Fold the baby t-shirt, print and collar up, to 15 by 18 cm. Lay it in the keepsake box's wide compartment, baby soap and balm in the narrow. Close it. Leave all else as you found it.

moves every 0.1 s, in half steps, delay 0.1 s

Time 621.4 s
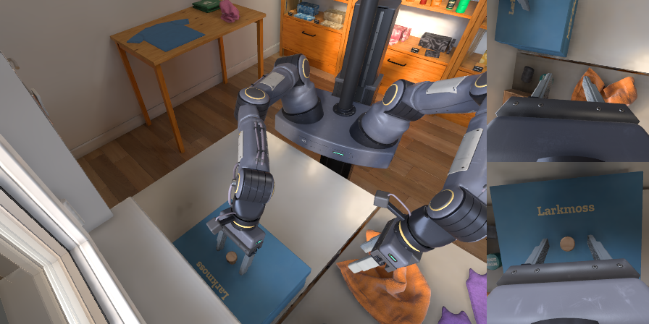C546 R481672331471592473431500573077e498624426 L553655322453588511562524575060e627588379

R516448521502500499500
R514448529
R514450541
R507454559502498499500
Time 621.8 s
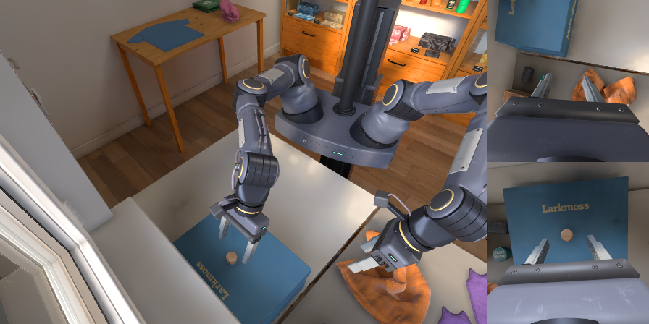C546 R484662335471592473431500573077e496617429 L554655322453588511562524575060e627588379

R500454578e437466557
R494462590501500497500
R492470595501500497500
R491478596
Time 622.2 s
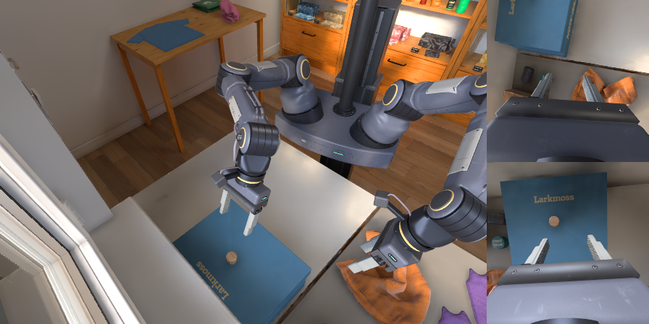C546 R485653349472592473431500572077e483609441 L553655322453588511562524575060e627588379

R491484594503500498500
R490488592e457482573
R488488593502500496500
R487490591
